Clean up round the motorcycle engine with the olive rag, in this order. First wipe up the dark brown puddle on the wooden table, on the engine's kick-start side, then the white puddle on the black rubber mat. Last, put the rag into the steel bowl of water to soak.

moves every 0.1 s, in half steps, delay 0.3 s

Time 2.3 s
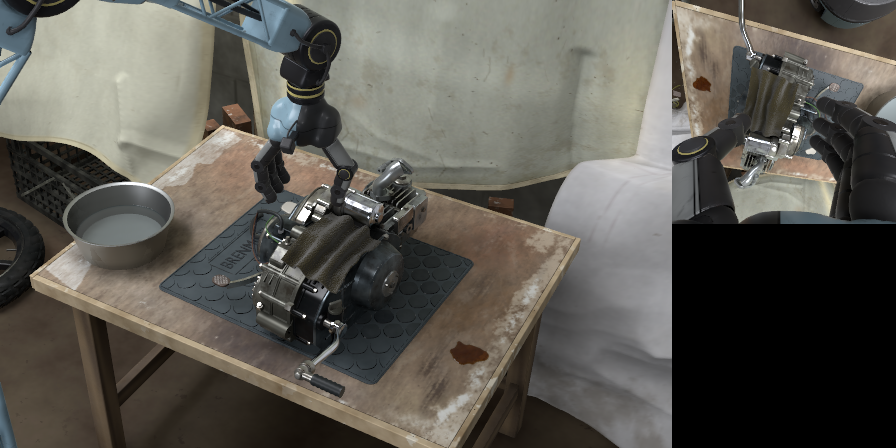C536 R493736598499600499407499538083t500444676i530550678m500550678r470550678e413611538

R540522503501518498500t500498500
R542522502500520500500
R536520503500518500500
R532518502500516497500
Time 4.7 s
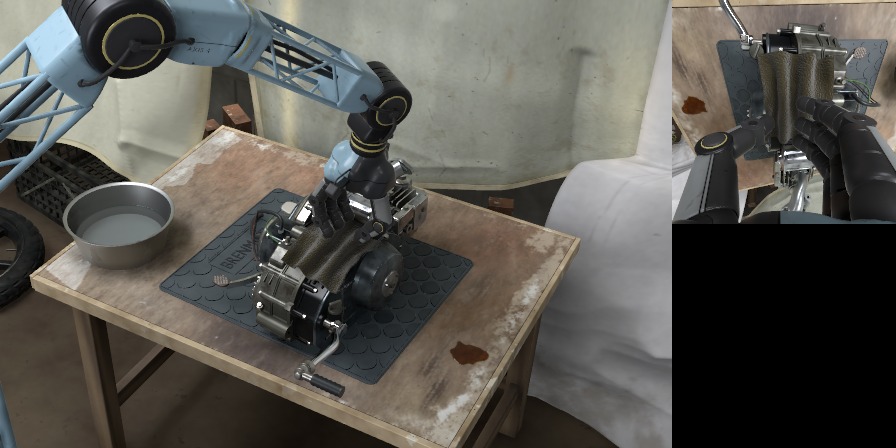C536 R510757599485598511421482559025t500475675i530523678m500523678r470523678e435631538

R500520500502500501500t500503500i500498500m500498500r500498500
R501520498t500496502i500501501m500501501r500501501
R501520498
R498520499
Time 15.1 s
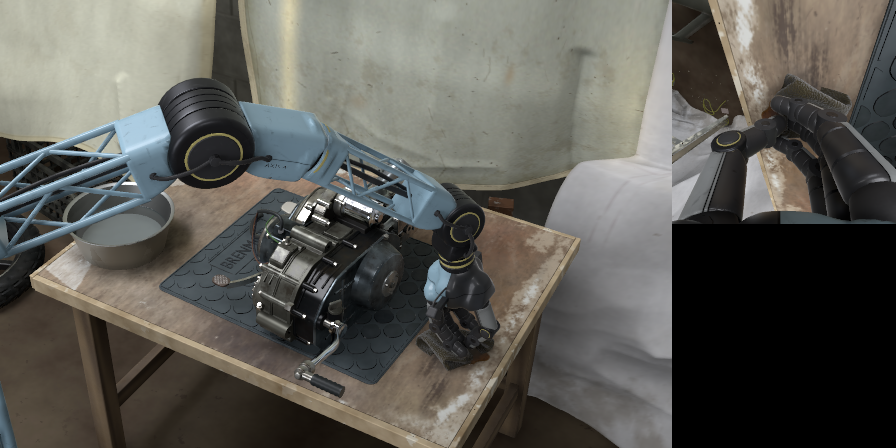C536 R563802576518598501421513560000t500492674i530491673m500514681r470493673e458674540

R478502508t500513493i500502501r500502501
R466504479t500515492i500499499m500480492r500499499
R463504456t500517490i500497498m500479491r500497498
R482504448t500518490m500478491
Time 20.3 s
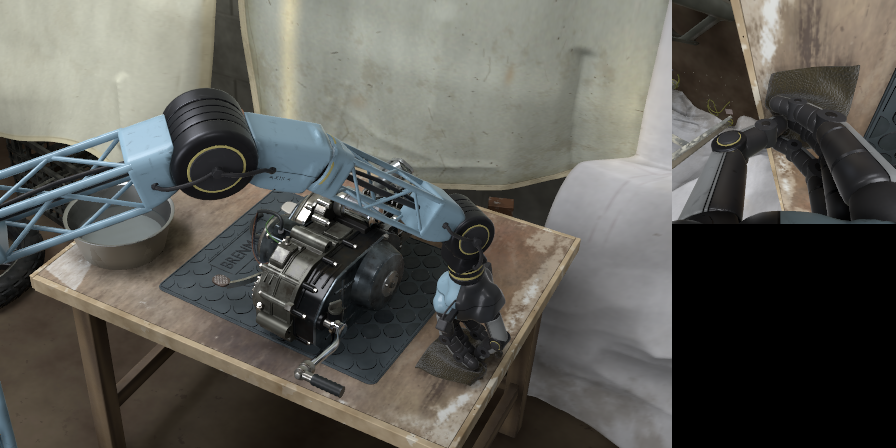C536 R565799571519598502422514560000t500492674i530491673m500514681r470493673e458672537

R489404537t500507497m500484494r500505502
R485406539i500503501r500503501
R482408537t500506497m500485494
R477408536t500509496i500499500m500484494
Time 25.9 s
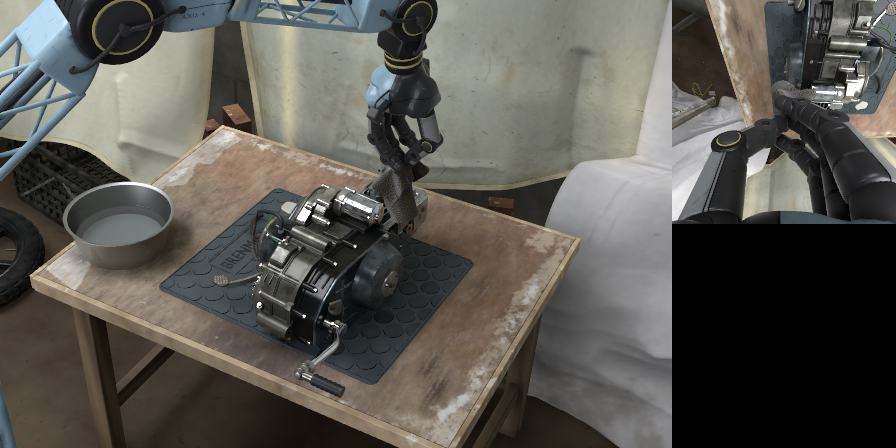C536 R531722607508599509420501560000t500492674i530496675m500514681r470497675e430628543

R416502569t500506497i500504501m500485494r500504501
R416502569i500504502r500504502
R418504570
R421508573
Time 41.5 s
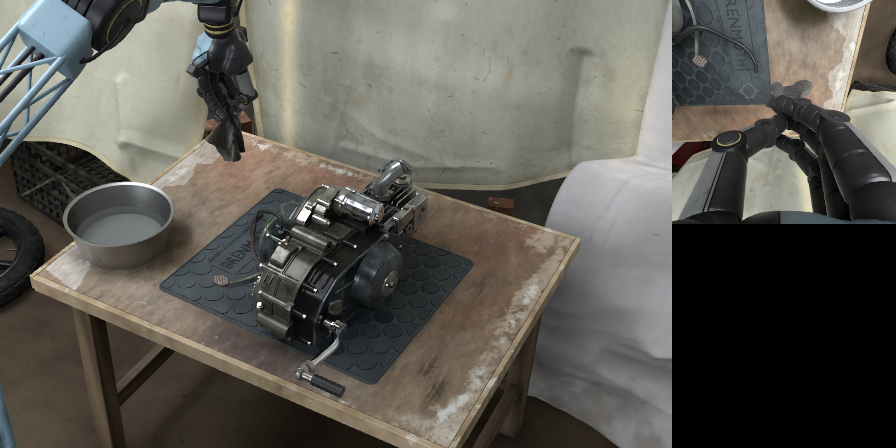C536 R453751695507599510420500560000t500491674i530497675m500514682r470498675e416644584

hold
hold
hold
hold
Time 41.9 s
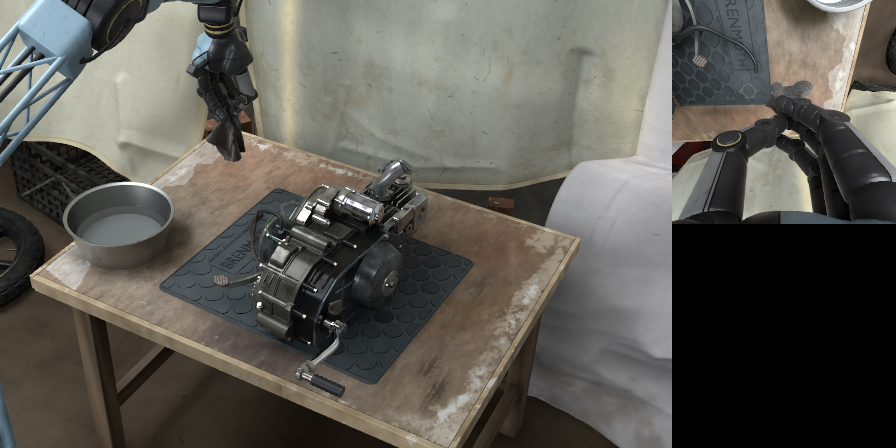C536 R453751695507599510420500560000t500491674i530497675m500514682r470498675e416644584

hold
hold
hold
R495500496
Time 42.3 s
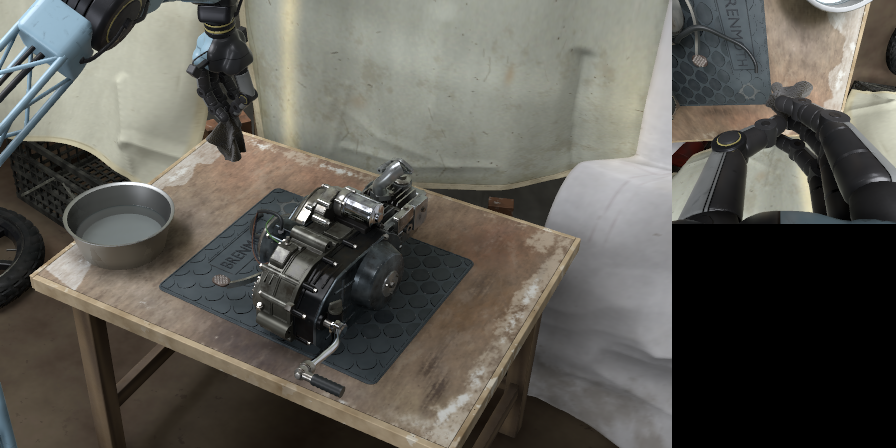C536 R453751695507599510420500560000t500491674i530497675m500514682r470498675e416644584

R477498484
R455496470497500500500
R433496456496500502500
R420498446495500504500
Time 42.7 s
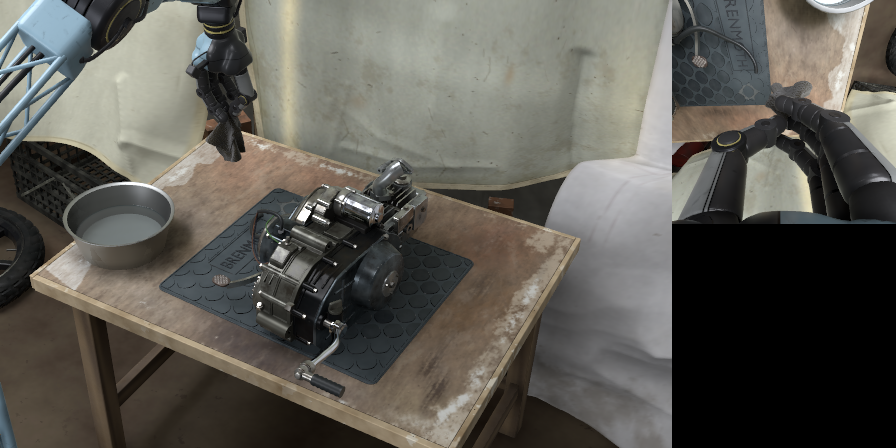C536 R451751693507599510420500560000t500491674i530497675m500514682r470498675e416642583

R414496441494500505500t500509496i500499500m500484493r500499500
R411496439494500505500t500511494i500498499m500482492r500498499e476450466
R410498440494500505500t500513494i500497499m500481492r500497499
R411496439494500505500t500515492i500496498m500480491r500496498
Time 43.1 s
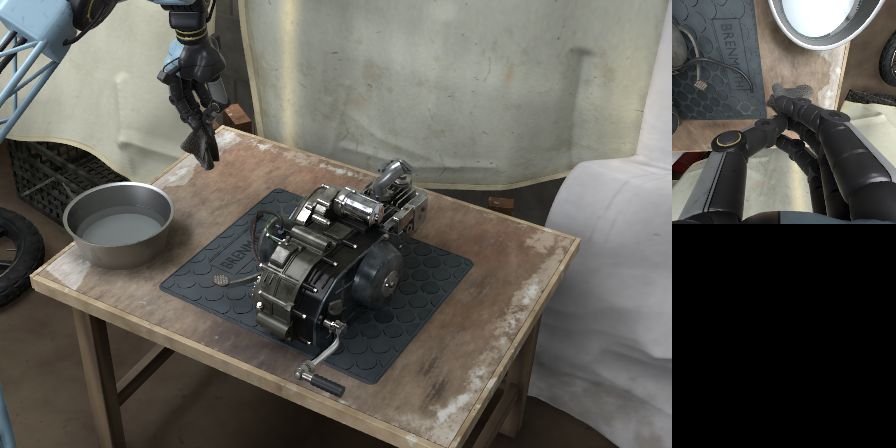C536 R435751683506600507420501560000t500491674i530497675m500514682r470498675e410630577

R410498440494500505500t500517491i500496498m500478491r500496498
R411504441494500505500t500518490i500496498m500478490r500496498
R421526449494500505500
R435554457494500505500i500499499r500499499e499502502
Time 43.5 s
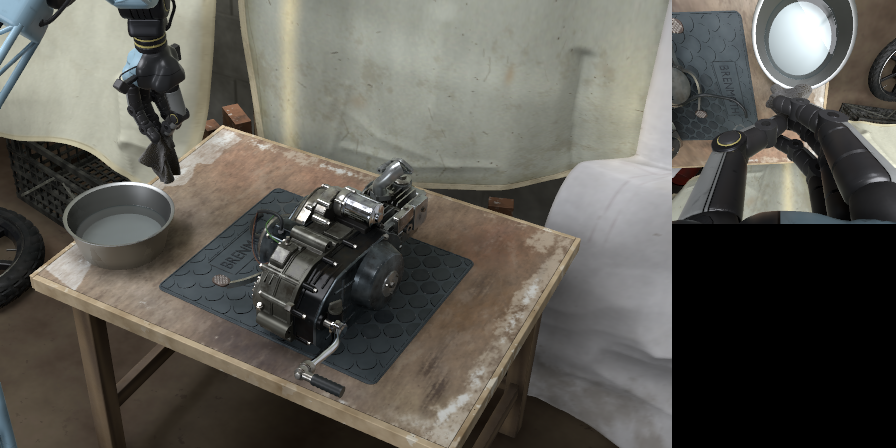C536 R419750672503600504420501560000t500492674i530494674m500514682r470495674e405622572

R459584471t500515492i500501500m500478491r500501500e525530517
R481598485t500510495i500504502m500481493r500504502e538546529
R488598493t500505498i500506503m500484494r500506503e537550534
R488590493t500508496i500504502m500483493r500504502e532548530
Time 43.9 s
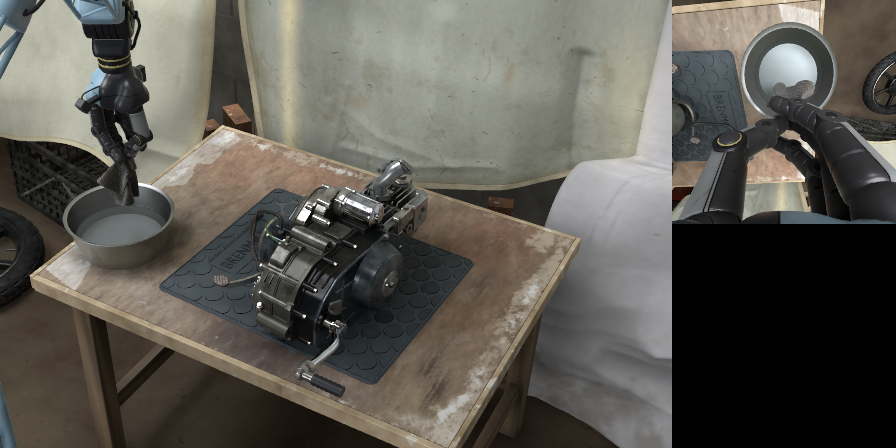C536 R403761661501600500420501560000t500493674i530491672m500514681r470492672e402619570

R483578489t500510495i500501501m500482493r500501501e526542525
R481570485t500513494i500498499m500480492r500498499e524538521
R475564483t500515492i500497498m500479491r500497498e521534519
R475562483t500517491i500496498m500478491r500496498e523536516
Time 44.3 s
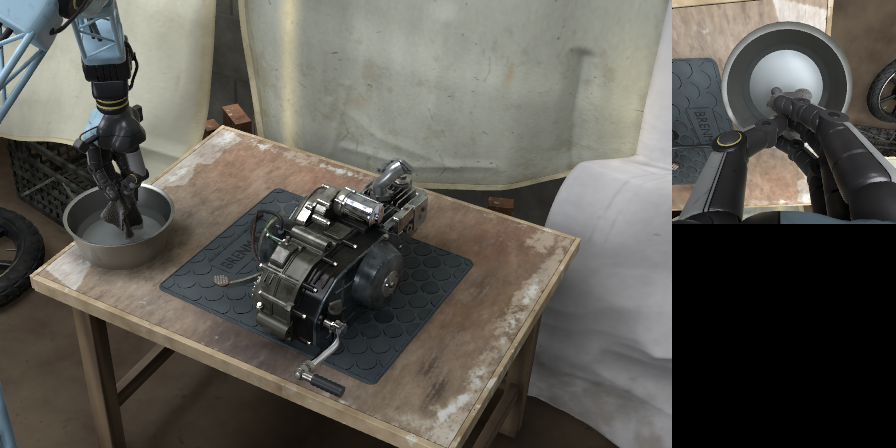C536 R400780659500600499420501560000t500492674i530495675m500514682r470497675e409630577

R477552484t500512494i500499500m500480492r500499500e519532515
R483540487t500506497i500504502m500483494r500504502e515526509
R491520493e509514505
Rm500484494
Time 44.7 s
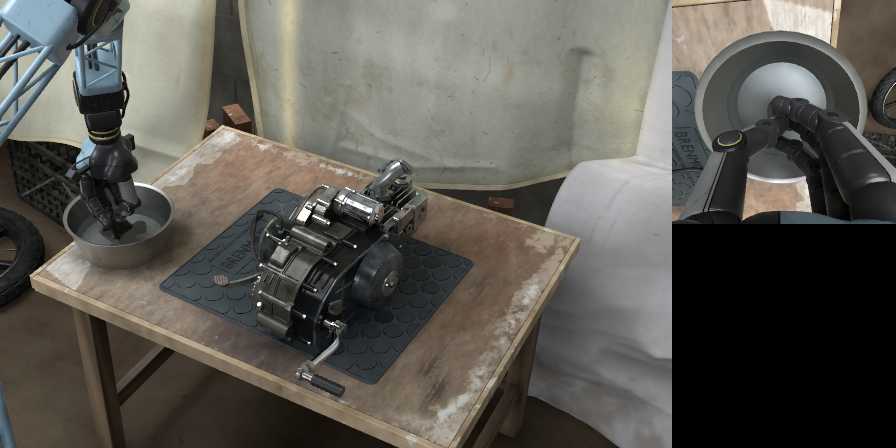C536 R395792656500600499420500560000t500493674i530492673m500514682r470493673e412636580

R500500500t500506497
hold
R500500500
hold
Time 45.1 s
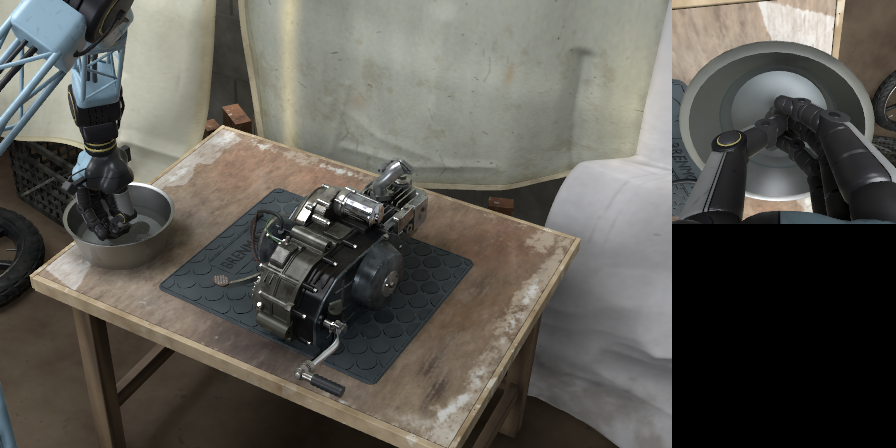C536 R394796655500600500420500560000t500492674i530496675m500514682r470497675e414639582

Rt500500499i500507502m500491495r500507502
Rt500483502i500522504m500509498r500518503
Rt500467502i500535503m500527498r500533503
Ri500537501m500525498r500537501
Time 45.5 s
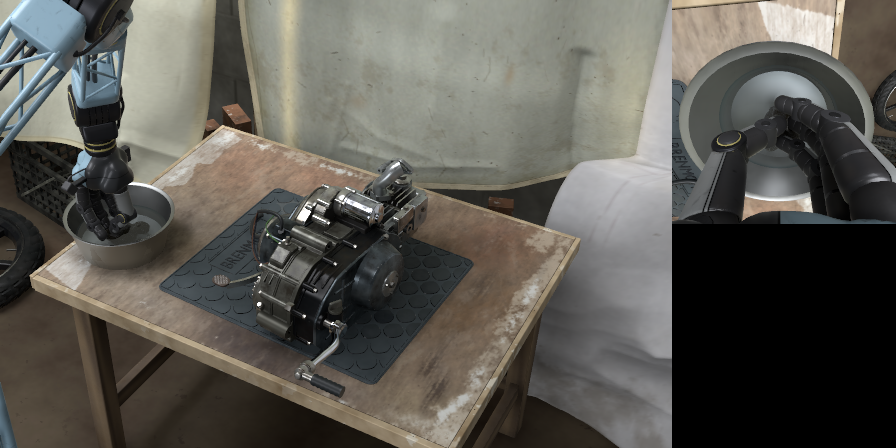C536 R394796655500600500420500560000t500492674i530497675m500514682r470498675e414639582

Rt500475501
Rt500486500i500517500m500511499r500518500
Ri500508500
Rm500505500
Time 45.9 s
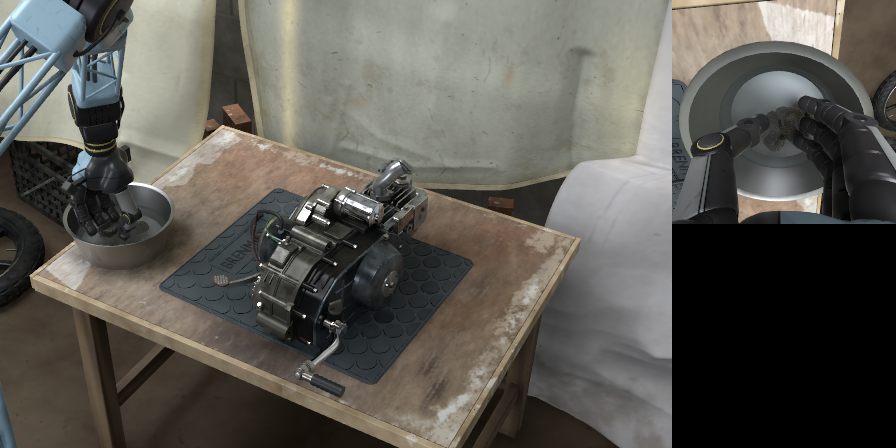C536 R394796655500600500420500560051t500462676i530535678m500536679r470535678e414639582

Rr500502500
hold
hold
hold
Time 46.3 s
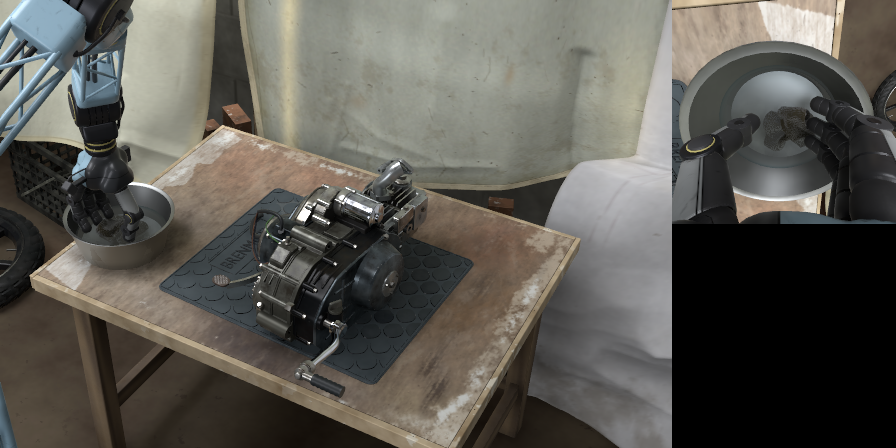C536 R394796655500600500420500560065t500455676i530543678m500543678r470543678e414639582

R500498500
R500496500
R500490500
R500486500
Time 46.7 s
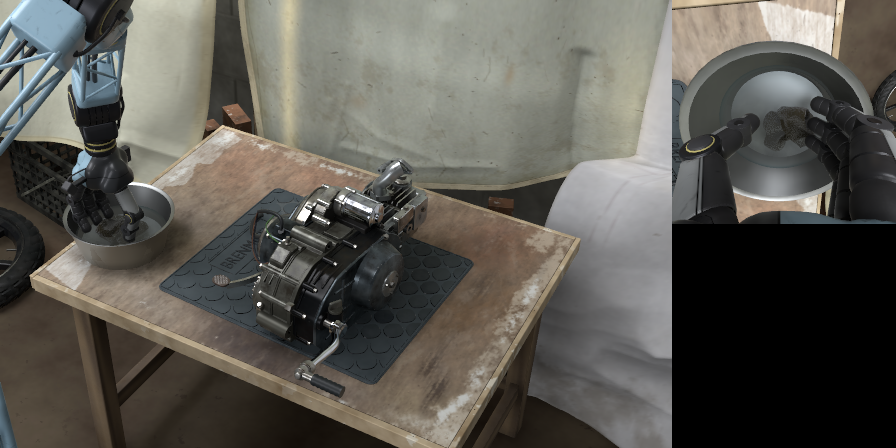C536 R394796655500600500420500560066t500454676i530543678m500543678r470543678e414639582

R500474500
R500462500
R500442500
R498426499
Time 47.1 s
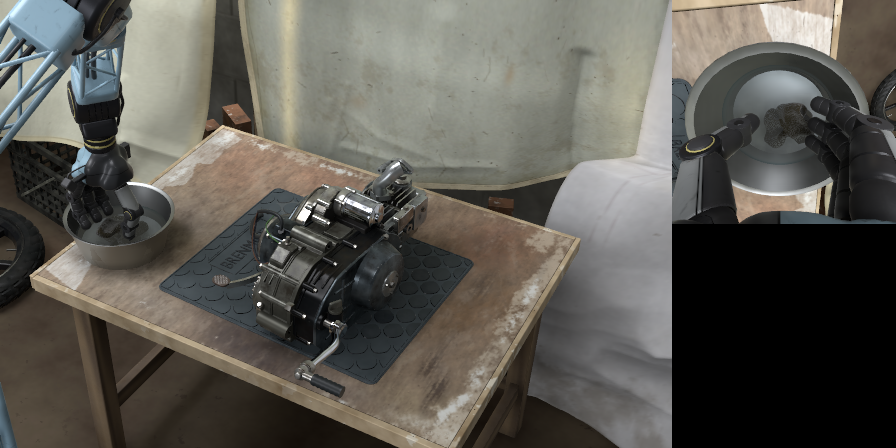C536 R394793655500600500420500560066t500454676i530543678m500543678r470543678e414638581

R498412499e494456455
R499404502e494456452
R502404501e490456454
R499410502e488460457
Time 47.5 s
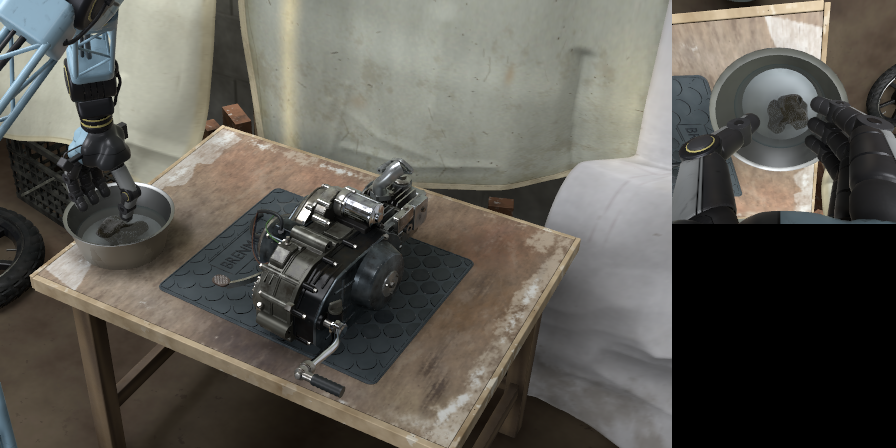C536 R394780655500600500420500560066t500454676i530543678m500543678r470543678e412631575

R500424500
R500442500
R500462500
R499478502
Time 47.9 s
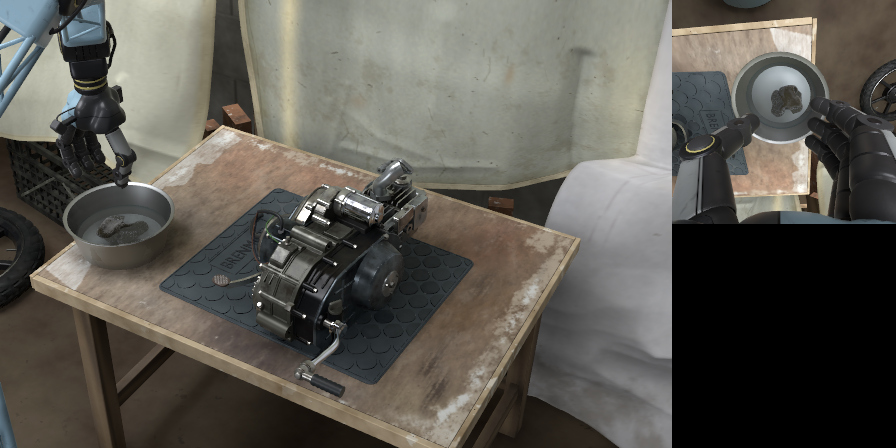C536 R394761655501600500420500560066t500454676i530543678m500543678r470543678e410622566

hold
R500496500
hold
hold
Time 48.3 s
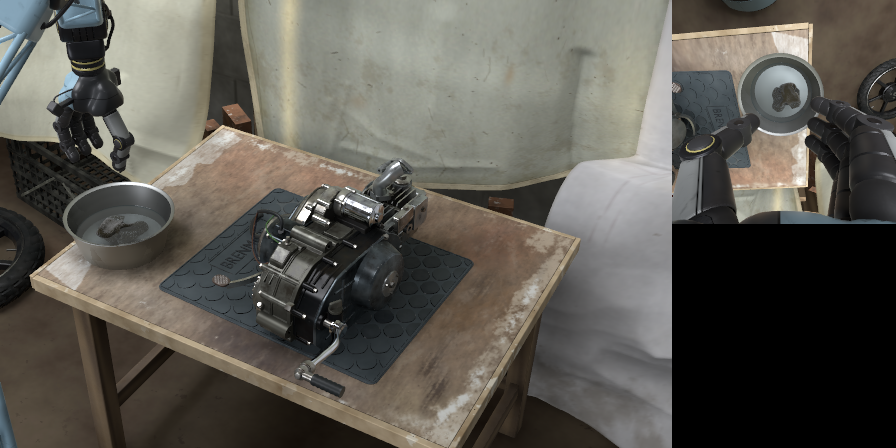C536 R394753655500600500420500560066t500454676i530543678m500543678r470543678e408618561

hold
hold
hold
hold
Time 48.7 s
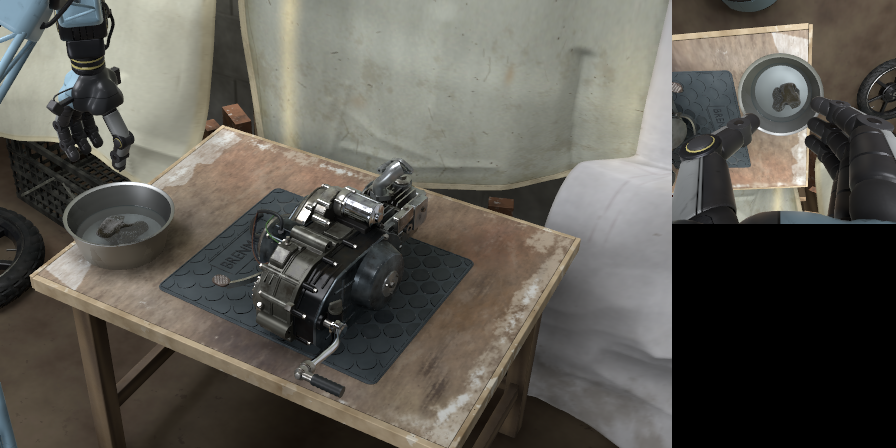C536 R394753655500600500420500560066t500454676i530543678m500543678r470543678e408618561

hold
hold
hold
hold
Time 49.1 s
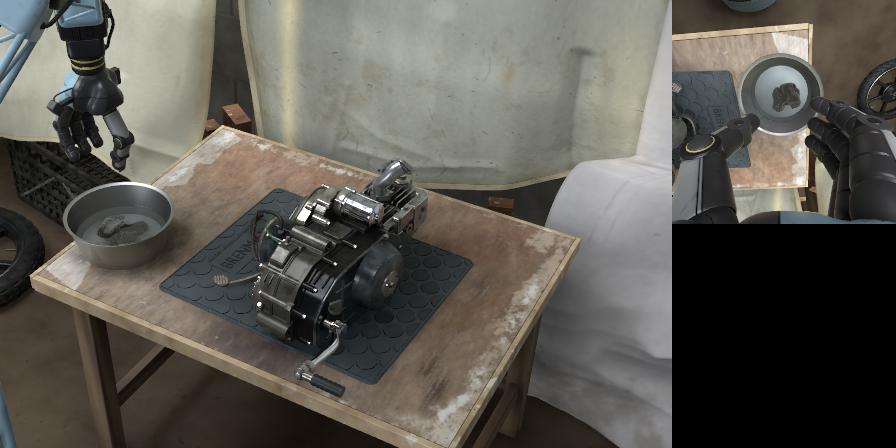C536 R394753655500600500420500560066t500454676i530543678m500543678r470543678e408618561

hold
hold
hold
hold
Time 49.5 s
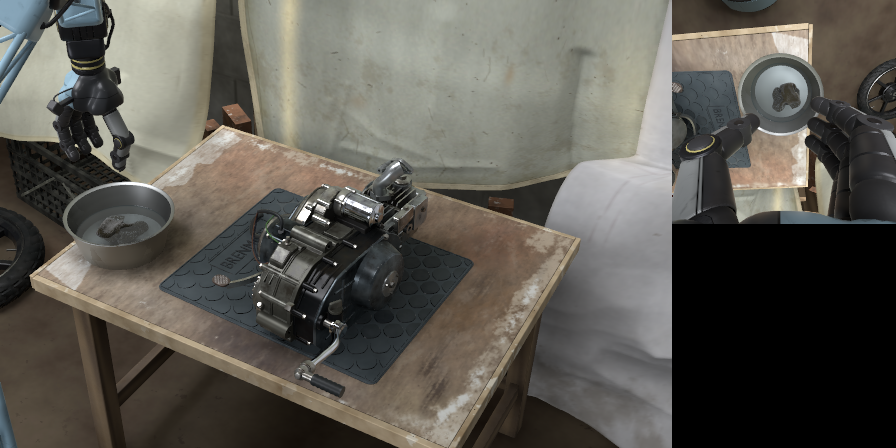C536 R394753655500600500420500560066t500454676i530543678m500543678r470543678e408618561

hold
hold
hold
hold
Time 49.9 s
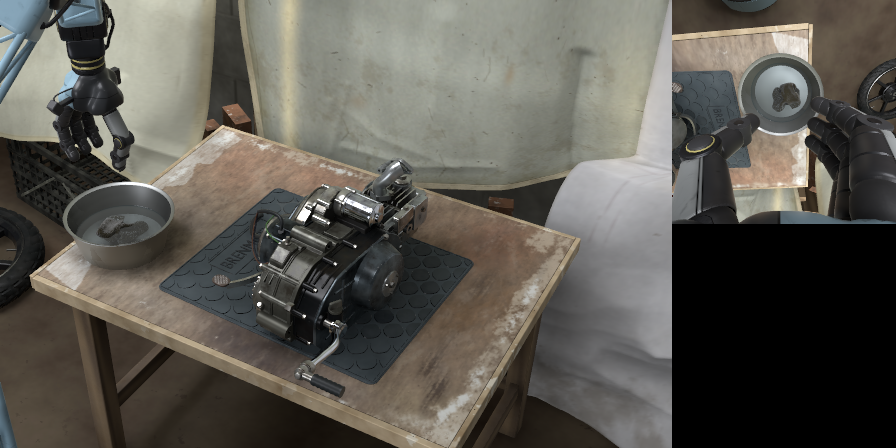C536 R394753655500600500420500560066t500454676i530543678m500543678r470543678e408618561

done
